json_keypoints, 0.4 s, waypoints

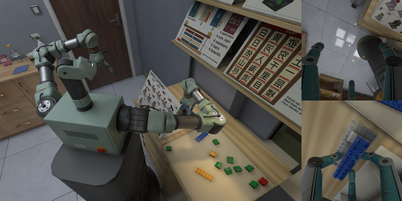R 426 -427 80, 4 -4 -100, -62 78 -6, 54, tips 0 -36 146, 30 18 146, -29 18 146. L 483 180 336, 0 0 -100, 0 -100 0, 142, tips 0 82 147, 71 -41 147, -71 -41 147. Base. Camera -359 -390 944, 69 20 -70, 20 -98 -8
{"right": {"points": [420.9, -421.6, 199.3, 449.2, -455.8, 81.8, 403.0, -397.7, 77.3], "thumb": [0.0, -36.3, 146.4], "index": [29.8, 18.0, 146.1], "middle": [-29.4, 18.0, 146.2]}, "left": {"points": [483.0, 180.3, 456.4, 482.8, 99.4, 336.3, 482.8, 261.5, 336.5], "thumb": [0.0, 82.0, 146.6], "index": [71.1, -41.1, 146.5], "middle": [-71.1, -41.1, 146.5]}, "base": [0.0, 0.0, 0.000]}

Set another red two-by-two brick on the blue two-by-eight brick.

{"right": {"points": [413.7, -429.9, 224.8, 442.9, -464.0, 107.3, 394.8, -405.6, 102.8], "thumb": [0.0, -36.6, 146.5], "index": [30.8, 18.1, 146.0], "middle": [-31.4, 18.0, 146.2]}, "left": {"points": [482.9, 180.6, 456.4, 482.8, 99.6, 336.4, 482.8, 261.7, 336.4]}, "base": [0.1, 0.1, 0.000]}
